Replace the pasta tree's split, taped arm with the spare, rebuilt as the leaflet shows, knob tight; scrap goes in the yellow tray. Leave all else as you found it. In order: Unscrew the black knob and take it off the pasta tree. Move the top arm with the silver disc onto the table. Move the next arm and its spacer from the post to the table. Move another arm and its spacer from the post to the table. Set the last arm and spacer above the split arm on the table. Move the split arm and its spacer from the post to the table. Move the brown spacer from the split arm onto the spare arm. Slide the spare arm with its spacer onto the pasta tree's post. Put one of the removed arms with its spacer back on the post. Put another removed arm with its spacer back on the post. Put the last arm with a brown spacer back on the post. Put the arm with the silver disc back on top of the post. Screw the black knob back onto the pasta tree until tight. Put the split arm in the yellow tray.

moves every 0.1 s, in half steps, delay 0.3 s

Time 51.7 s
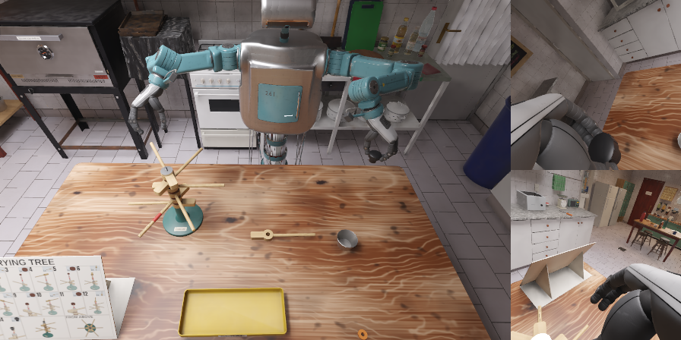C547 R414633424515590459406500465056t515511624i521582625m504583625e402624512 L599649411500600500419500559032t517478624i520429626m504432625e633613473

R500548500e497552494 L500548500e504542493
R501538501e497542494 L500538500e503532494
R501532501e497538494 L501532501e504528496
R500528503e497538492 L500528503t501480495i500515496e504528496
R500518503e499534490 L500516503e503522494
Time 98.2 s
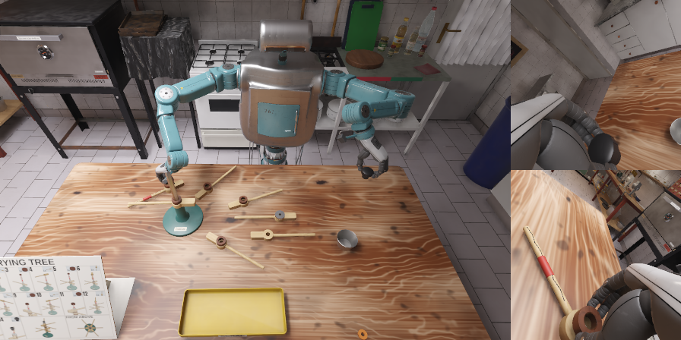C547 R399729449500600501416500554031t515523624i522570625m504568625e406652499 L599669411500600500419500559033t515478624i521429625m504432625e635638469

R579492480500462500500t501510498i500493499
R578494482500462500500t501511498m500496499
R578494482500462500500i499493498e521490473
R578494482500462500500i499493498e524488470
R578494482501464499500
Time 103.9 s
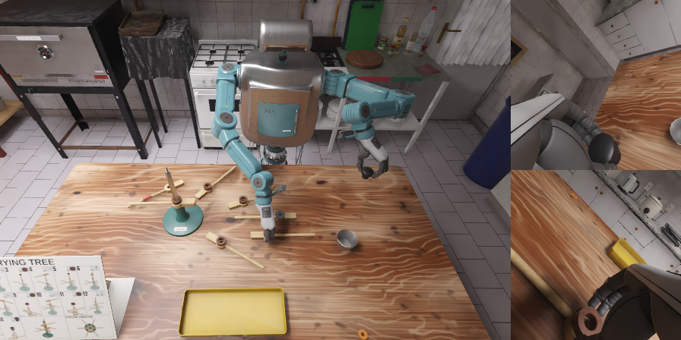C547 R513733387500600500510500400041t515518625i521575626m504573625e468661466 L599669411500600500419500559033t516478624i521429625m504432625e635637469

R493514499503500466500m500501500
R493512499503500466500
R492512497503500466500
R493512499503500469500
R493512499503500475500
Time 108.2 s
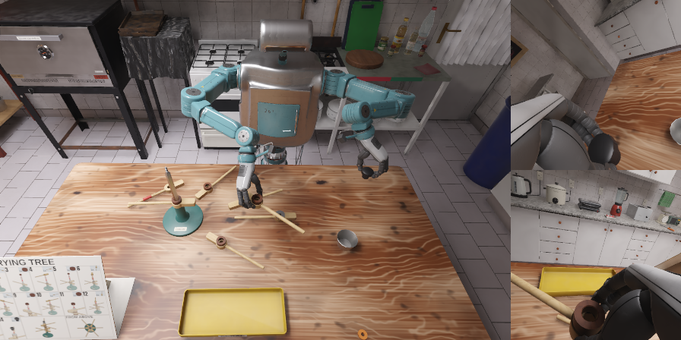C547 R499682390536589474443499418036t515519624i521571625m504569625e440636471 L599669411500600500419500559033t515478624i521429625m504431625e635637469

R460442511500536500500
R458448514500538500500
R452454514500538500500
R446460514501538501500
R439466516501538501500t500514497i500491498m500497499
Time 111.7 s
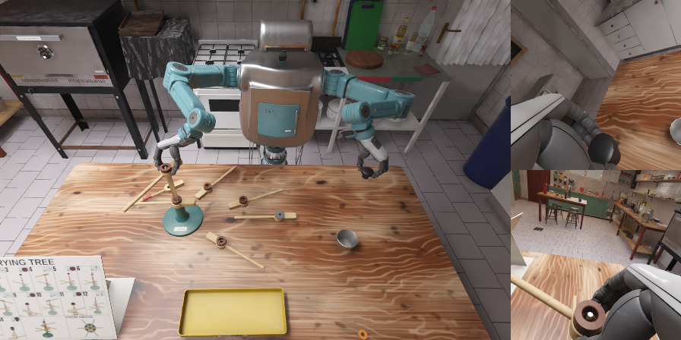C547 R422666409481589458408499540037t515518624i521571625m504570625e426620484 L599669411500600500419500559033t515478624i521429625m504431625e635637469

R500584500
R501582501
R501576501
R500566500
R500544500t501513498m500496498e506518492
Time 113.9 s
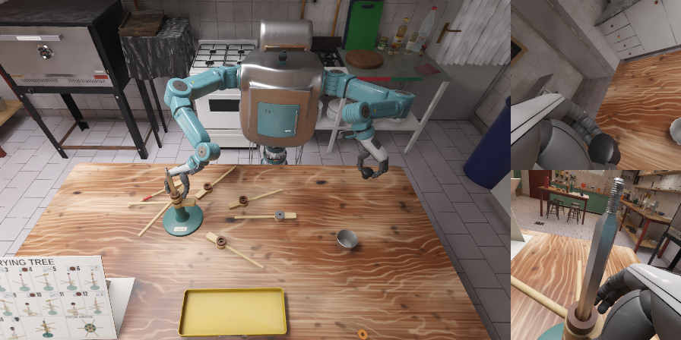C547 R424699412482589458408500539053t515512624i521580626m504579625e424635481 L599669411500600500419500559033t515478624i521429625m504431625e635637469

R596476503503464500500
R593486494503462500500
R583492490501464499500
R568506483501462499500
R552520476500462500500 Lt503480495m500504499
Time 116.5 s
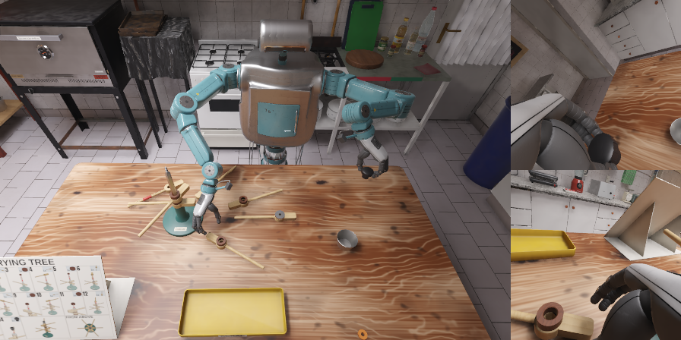C547 R456727389530590468427500432056t515511624i521582626m504582625e428648477 L599669411500600500419500559033t516478624i521429625m504431625e635637469

R527534470499496499500
R521526476
R514516483
R507508490499500501500 Lt501480495i500515496
R503504497
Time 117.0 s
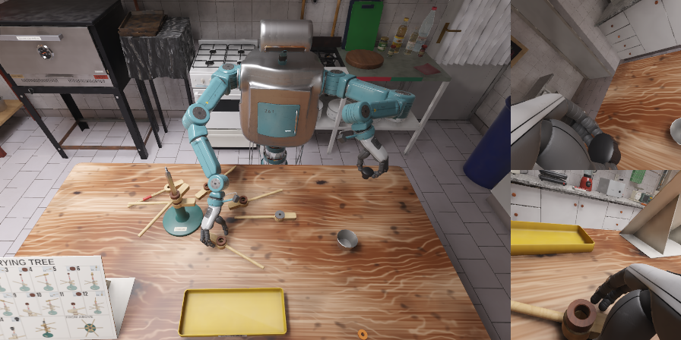C547 R464736381532590470430501429056t515511624i521582626m504582625e439656471 L599669411500600500419500559033t516478624i521429625m504431625e635637469

hold
Rm501500501
hold
Rt500506500i500495500m500495501
Rt500505500m500495500
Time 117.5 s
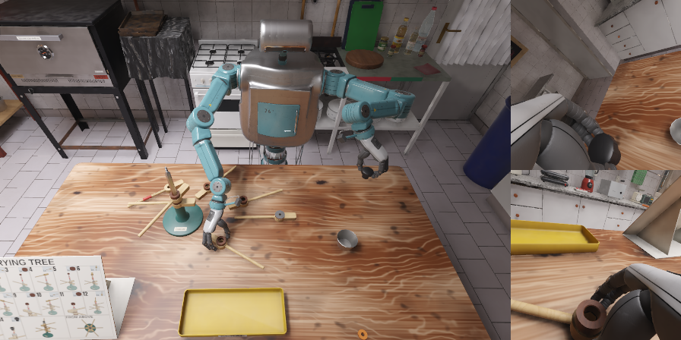C547 R465738379531590469430500429056t515511624i521582626m504582625e443659470 L599669411500600500419500559032t515478624i522429625m504431625e635637469

Rt500505500m500495500
Rt500504500i500495500m500494500
Rt500504500i500495500m500495500
Rt500504500i500494500m500495500
Rt500504500i500494500m500495500
Rt500499500i500499500m500495500
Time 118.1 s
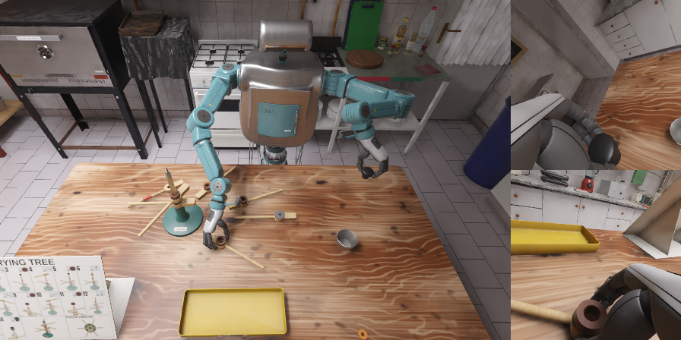C547 R465738379531590469430500429045t515517625i521577626m505578625e443659470 L599669411500600500419500559032t515478624i522429625m504431625e635637469

Rm499495500
Rt500502500i500497500m499500500
Rt501509499i500493499m500499500
R500502500t501516497i500490498m500498499
Rt501519496i500488497m500496498
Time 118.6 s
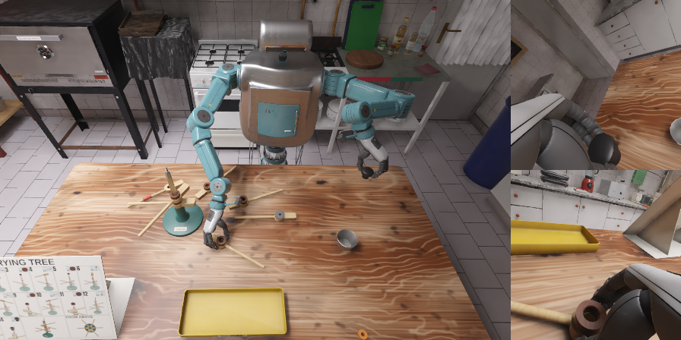C547 R465738379531590469430500429040t515517625i521573626m505572626e443659470 L599669411500600500419500559032t515478624i522429625m504431625e635637469

Rm500495498
R500498500t501515497m500495499 Lt503480495
R500492500t501512498i499490498m500497500
R499472501
R497446503500502500500t502512498
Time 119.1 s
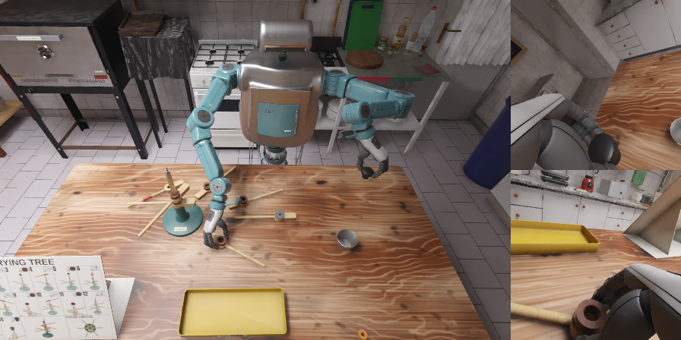C547 R465738379531590469430500429036t515520624i521572626m504571625e443659470 L599669411500600500419500559032t515478624i522429625m504431625e635637469

R490424513500506500500
R483412525500508500500
R476406535500512500500t502513498e452426523
R475406540501514499500t501515497i500488497m500496499e453428530
R473406541501514499500t501517497i500487497e456436532
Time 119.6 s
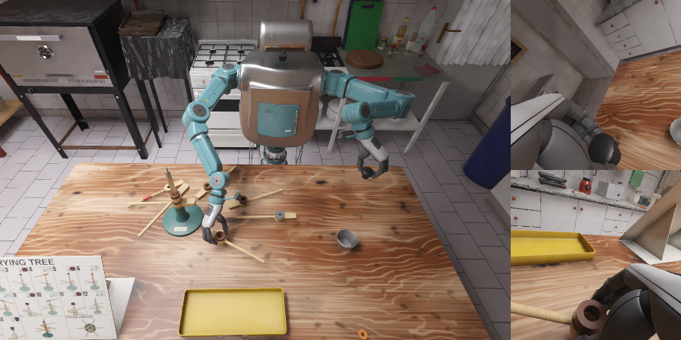C547 R465728380531590469428500430036t515520624i521572626m504571625e439652471 L599669411500600500419500559033t515478624i522429625m504431625e635637469

R473406541500514500500m500495499e459436538
R473406541500514500500t502517496
R473406541501514499500
R473406541501514499500
R472406542500516500500
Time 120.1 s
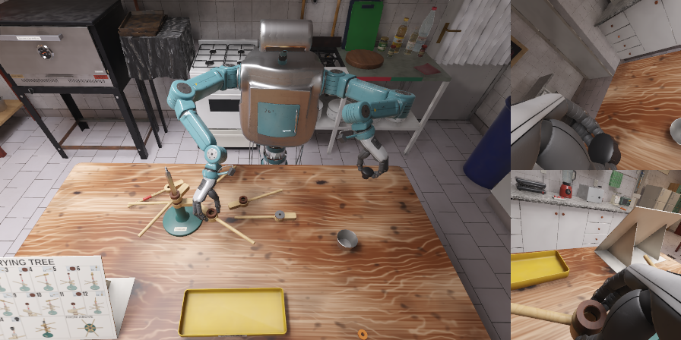C547 R458702390527589464420500439036t514520624i522572626m504571625e426634479 L599669411500600500419500559033t515478624i522429625m504431625e635637469

R470406541500516500500
R470406538501514499500
R466406537501514499500e486458540
R463406534500516500500e489460540
R452414523500518500500e493468533
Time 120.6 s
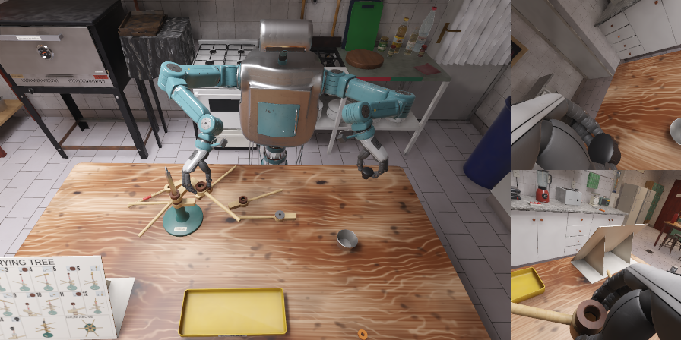C547 R450677401522589460413500451036t514520624i522572626m504570625e418621490 L599669411500600500419500559033t515478624i522429625m504431625e635637469

R439430504500518500500
R428456493500516500500t502515498i499489498m501497499
R422488490500512500500t502512498i499490498
R431508499
R446516511500504500500
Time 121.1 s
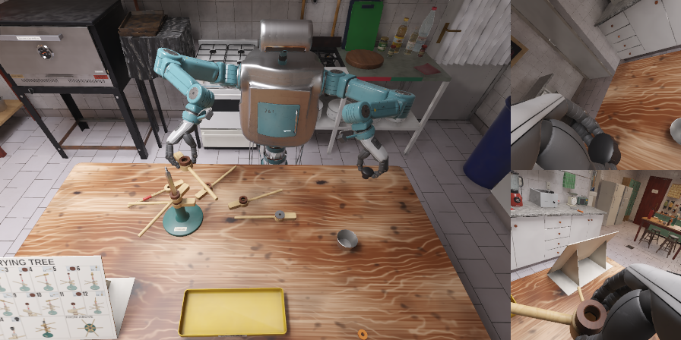C547 R436653408516589457406500466036t514520624i522572626m504570625e415613500 L599669411500600500419500559033t515478624i522429625m504431625e635637469

R466512514t502513498
R486506508
hold
hold
hold
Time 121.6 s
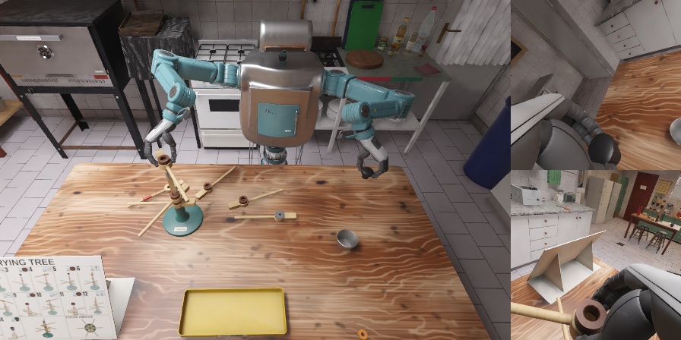C547 R422655409514589456404501471036t515520624i521572626m504570625e410616504 L599669411500600500419500559033t515478624i522429625m504431625e635637469

R499502501 Lt504480495
R500506500500502500500
R500516500
R500526500
R499532501
R500534500
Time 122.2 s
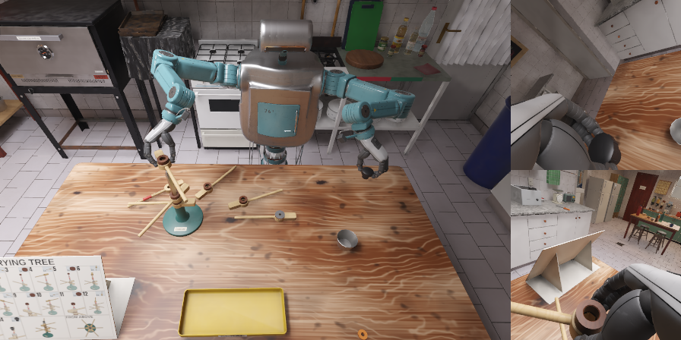C547 R422656409514589456404501471036t515519625i521572626m504570625e410617504 L599669411500600500419500559033t516478624i522429625m504432625e635637469

R500534500
R500538500
R500552500e497514494
R500570500
R500580500e492540489 Lt501480495
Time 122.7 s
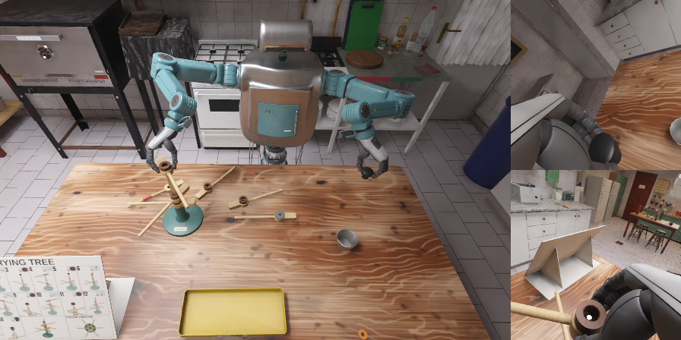C547 R422664409514589456404501471036t515519625i521572626m504570625e409620504 L599669411500600500419500559032t517478624i522429625m504432625e635637469

R500584500
R500578500
R501568501
R501546501
R500524500
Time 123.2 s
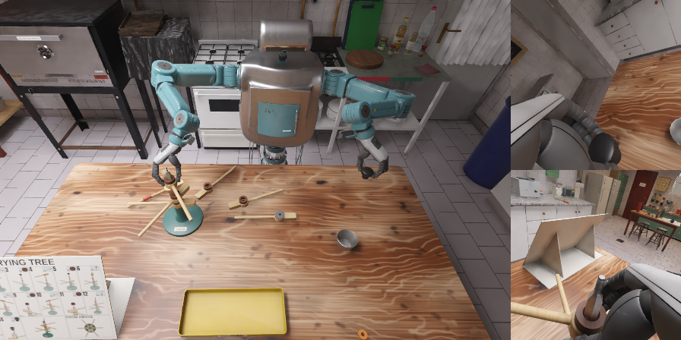C547 R422682409514589456404501471036t515519625i521572626m504570625e407627501 L599669411500600500419500559032t516478624i522429625m504432625e635637469

R500510500t501513498i499490498
hold
hold
Rt501510498i499492498m500498499
Rt500503500i500497500m500499500
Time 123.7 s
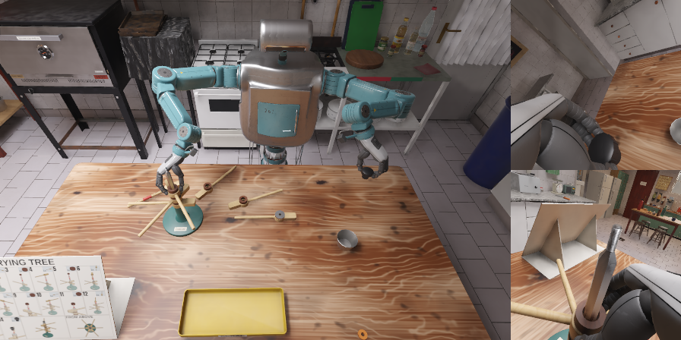C547 R422693409514589456404501471036t515520625i521572626m504570625e407632500 L599669411500600500419500559032t516478624i522429625m504432625e635637469

R500500500500498500500t500499500i500501500m500501500
Rt500499500i500501500
Rt500498500i500502500m500502500
R500498503t500498500i500502500m500503500
R494482520500502500500t500495500i500507500m500507500
R493466538500500500500t500493500i500509500m500510500
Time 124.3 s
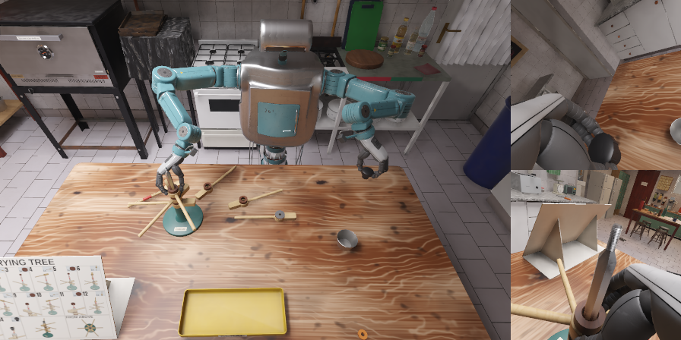C547 R422693409514589456404501471039t515518625i521573626m504571625e407632500 L599669411500600500419500559032t516478624i522429625m504432625e635637469

R511456551500492500500t500495500i500507500m500508500
R537452551500482500500
R566462538500470500500i500500499
R588474523501462501500e501484507
R598480516501460501500e508480494
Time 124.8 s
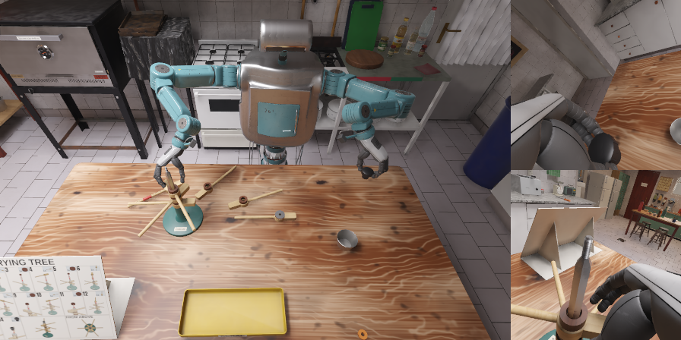C547 R422687416515589456405501469055t515512625i521582626m504581625e403631507 L599669411500600500419500559032t516478624i522429625m504432625e635637469

R602484514501460499500
R600494516501456499500
R596506514500450500500
R588532511500446500500
R575556507500444500500e504514484
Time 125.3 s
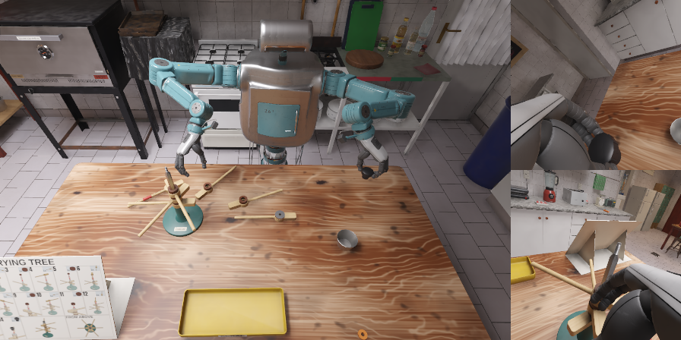C547 R448679424529589465422500437056t515511625i521582625m504582625e403627508 L599669411500600500419500559032t516478624i522429625m504432625e635637469

R557578506500444500500
R538592504500446500500
R521602501500450500500e494558489 Le500502500
R510606499500454500500e499554484
R501606499500458500500e503552483 Le499496501
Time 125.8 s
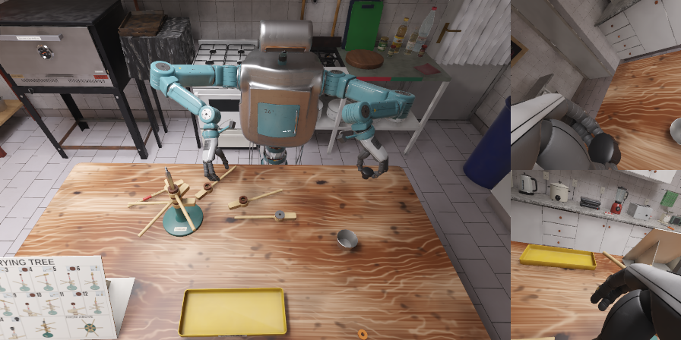C547 R467690427540590481458500409056t515511625i521582625m504582625e404630505 L599669411500600500419500559032t516478624i522429625m504432625e635638469

R497602497500462500500e508548480
R497582497500470500500e510536482
R497564500500478500500e513526479
R497534497500488500500e506512492
Re501504499
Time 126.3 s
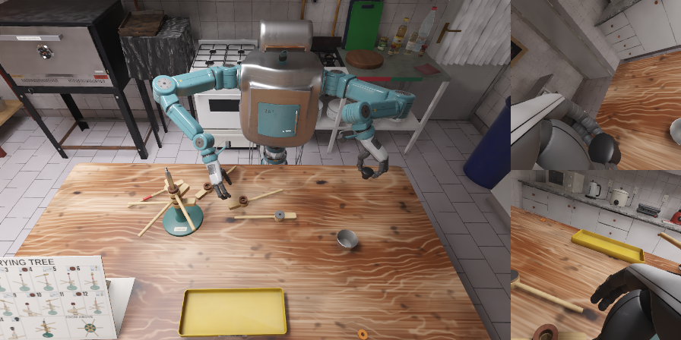C547 R471720427544590501502500400056t515511625i521582625m504582625e406645499 L599669411500600500419500559032t516478624i522429625m504432625e635637469

hold
hold
hold
hold
R516512501
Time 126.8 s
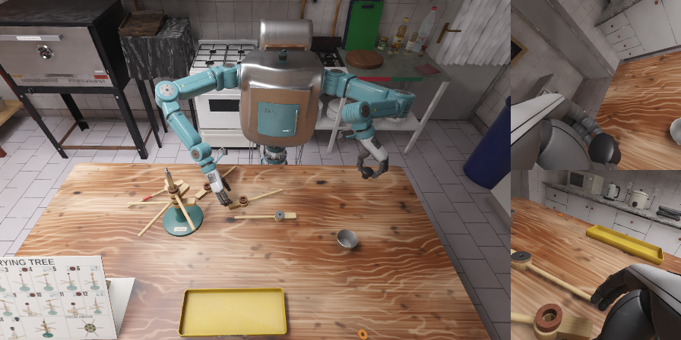C547 R471726427544590505510500400056t515511625i521582625m504582625e407646497 L599669411500600500419500559032t516478624i522429625m504432625e635637470

R533526504500498500500
R544536504500496500500
R547538504500494500500
R544536504
R537530503500496500500
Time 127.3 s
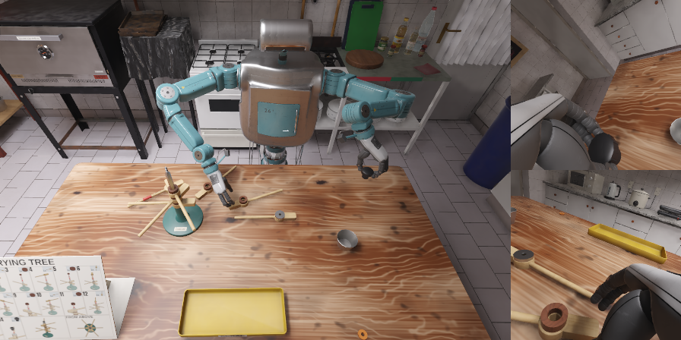C547 R475729428544590505511501401056t515511625i521582625m504582625e408652495 L599669411500600500419500559032t516478624i522429625m504432625e635637469

R527522501 Lt501480495i498515495m501504499
R518514501
hold
hold
hold
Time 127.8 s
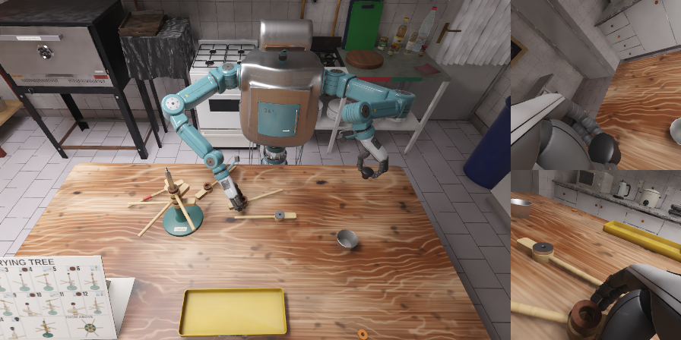C547 R485737429543590507514501401056t515511625i521582625m504582625e413660491 L599669411500600500419500559033t516478624i521429625m504432625e635637469

Rt500503499i500497500m500497500
Rt500505499i500495500m500495500
Rt500505500
Rt500505500i500495500m500495500
Ri500495500m500495500
Rt500504500
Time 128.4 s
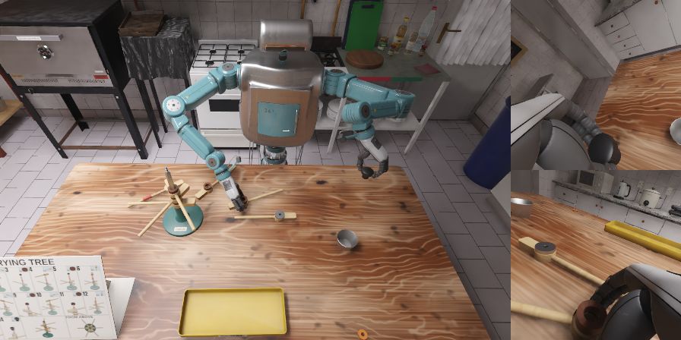C547 R485738429543590507514501401050t515514624i521579625m504579625e413660492 L599669411500600500419500559033t516478624i520429625m505431625e635637469

Rt500503500i500496500m500495500
Rt500504500i500501500m500496500
Rt500499500m500496500
Rt500501500i500499500m499500500
Rt500506499i500495500m500499500
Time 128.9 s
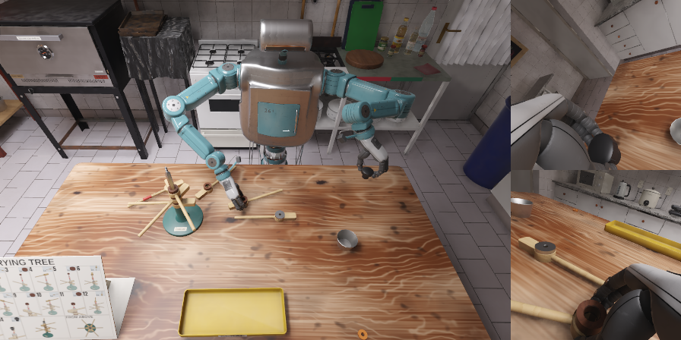C547 R485738429543590507514501401040t515518624i521574625m504573625e413660492 L599669411500600500419500559033t516478624i520429625m505431625e635637469

Rt501513498i500491499m500497499
Rt501517497i500490498m500495499
R500494500t501515497
R500484500t501516497i499489498m500494499
R496456499t501513498i499491498m500495499
R489430497499502499500t501511498i499492499m500496499
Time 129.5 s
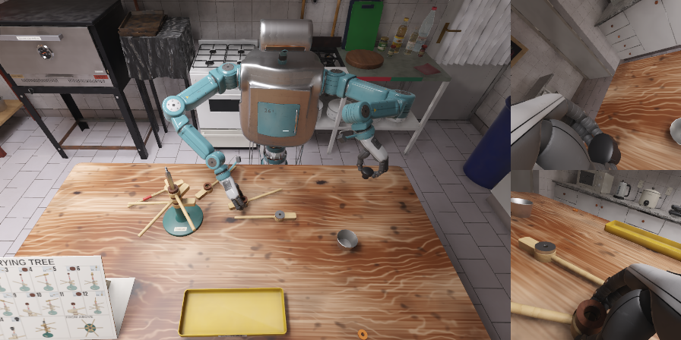C547 R485738429543590507514501401037t515520624i522573625m504572625e413660492 L599669411500600500419500559033t516478624i520429625m505431625e635637469

R473410490499506499500t501512498e479430516
R458404486500508500500t501511498e480422520
R449400483500510500500t501513498i500491498
R446398483501510499500t501514497i500490498m501496499
R445400484501510499500t502516497i500489498m501495499
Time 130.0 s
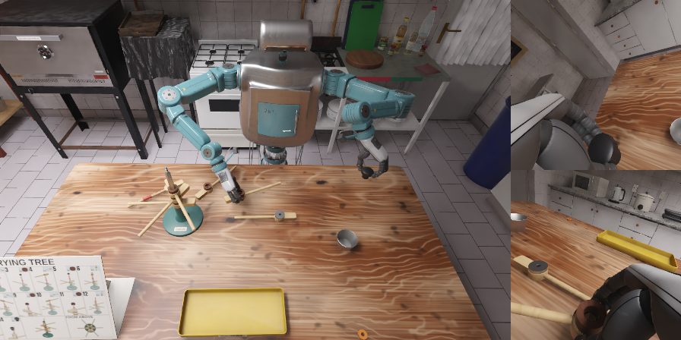C547 R481721427544590505511500401037t515520624i521573626m504571625e409650494 L599669411500600500419500559033t516478624i520429625m505431625e635637469

R446400483500510500500 Lt500480496i500515497
R446400483500510500500t501511498i499493498m500497499
R445400482501510499500
R446400483501510499500e493472527
R446400483500510500500m500496499
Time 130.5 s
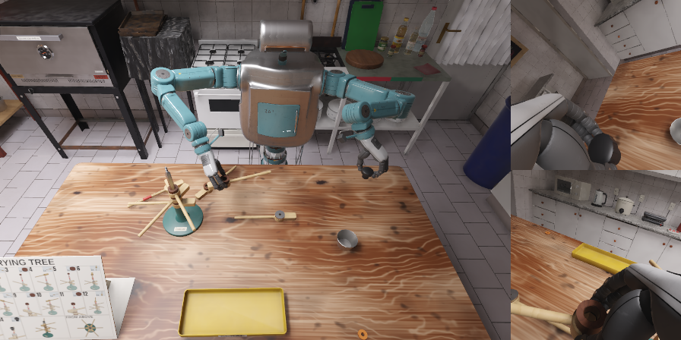C547 R467694423545589500501500400036t515520624i522572626m504571625e404635503 L599669411500600500419500559033t515478624i521429625m505431625e635638469

R445400482500512500500
R445402482500512500500 Lt503480495m500505498
R443404480500510500500
R441408480501510499500t501512498i500492499
R431422479501512499500t501511498e511474494
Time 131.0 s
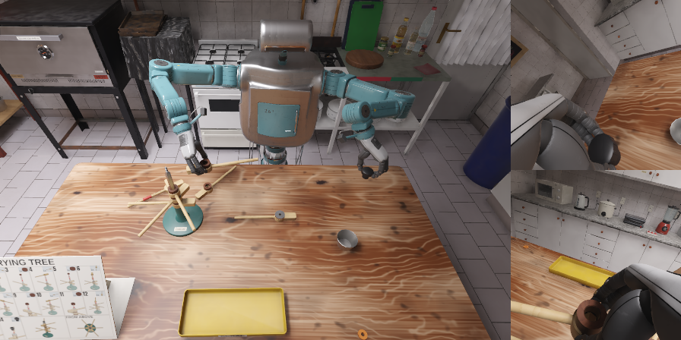C547 R450665417545589496490500400037t515520624i521573625m504571625e402627511 L599669411500600500419500559033t514478625i521430625m505431625e635638469

R422444476500514500500
R424490474500512500500
R429530477500508500500
R438542480
R451528484t502513498i499491498
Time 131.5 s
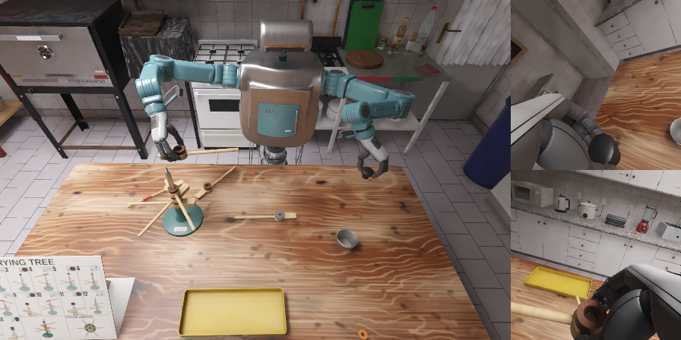C547 R434648412546589492481501402037t515520624i521573625m504571625e404623510 L599669411500600500419500559033t514478625i521430625m504431625e635638469

R473512490t502514497i499490498m500495499
R492504497t502513498i499491498m500496499
Rt501511498i500492498
hold
Lt504480495
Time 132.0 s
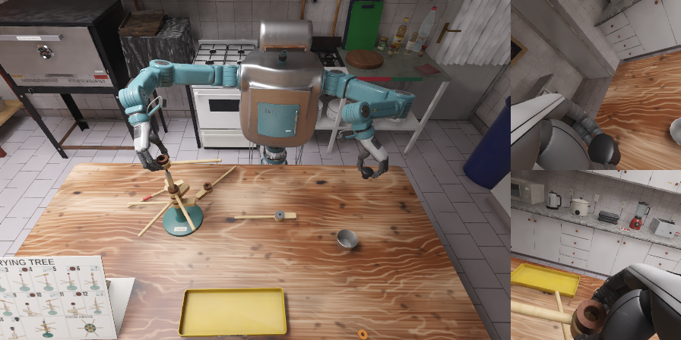C547 R421655408545589491479501402036t516520624i521573625m504571625e404627507 L599669411500600500419500559033t514478625i521430625m504431625e635638469

R501502501
R501506501
R501516501
R500526500
R500532500
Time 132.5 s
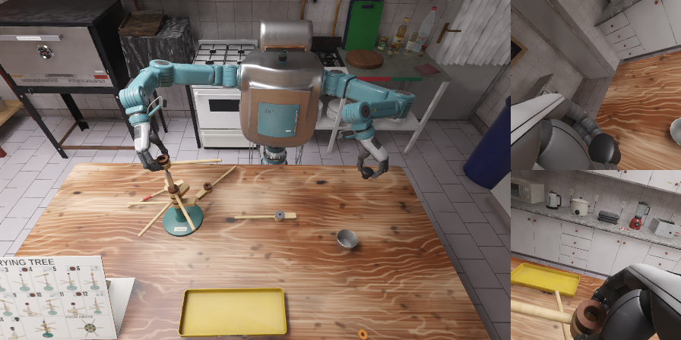C547 R422655408545589491478501402037t516520624i521573625m504571625e404627507 L599669411500600500419500559033t516478625i521429626m504432625e635638469

R500534500
R500534500
R500538500e497504503
R500554500e494514506
R500570500e494522500
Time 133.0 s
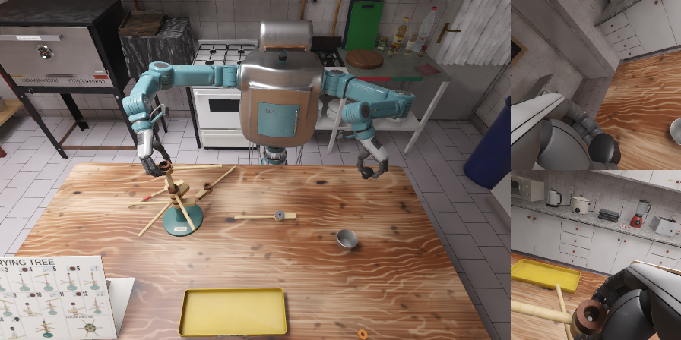C547 R422664408545589491478501402037t516520624i521573625m504571625e402631508 L599669411500600500419500559033t516478625i521429626m504432625e635638469

R500578500
R500572500i499492499m501497499
R501548501
R501524501 Lt501480495i499515496m500504499
R500510500
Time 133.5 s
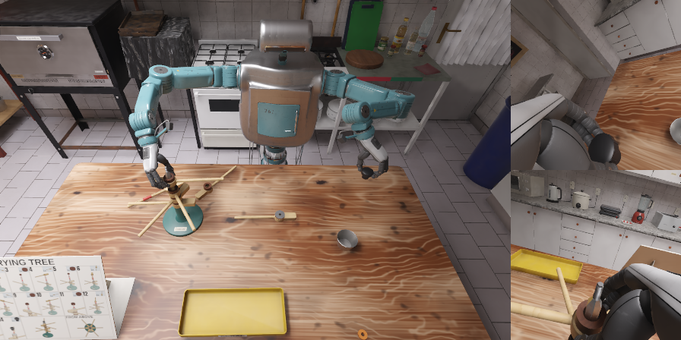C547 R422680408545589491479501402037t515520624i521573625m504571625e401634509 L599669411500600500419500559033t516478625i521429626m504432625e635638469

R500504500
hold
hold
Rt500506499i500496499m500498499
Rt499500500i500499500m500499500
Rt500499500i500501500m500501500
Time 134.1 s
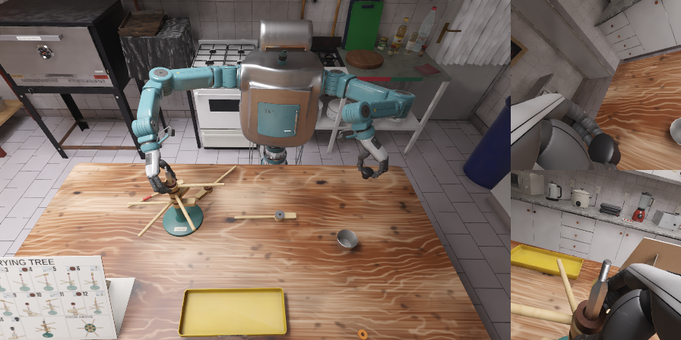C547 R422685408545589491478501402038t515519624i521573626m504572625e401637509 L599669411500600500419500559033t515478625i521429626m504431625e635637469

Rt500498500i500502500m500502500
Rt500498500i500502500m500503500
R497498500t500497500i500503500m500503500
R479482504t500493500i500507500m500508500
R460460511500502500500
R458436520500512500500m500506500
R470420530500522500500
R499414538501536501500
R523426545503548500500
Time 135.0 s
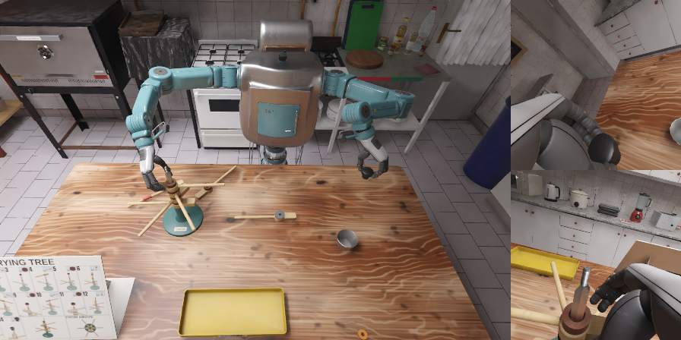C547 R416679410545589490477501403054t515512624i521581626m504581625e400637510 L599669411500600500419500559033t515478625i521429626m504431625e635638469

R538468555501558501500
R545516562501562501500e490498541
R548552562503560500500
R549572564501558499500
R548584562503554500500
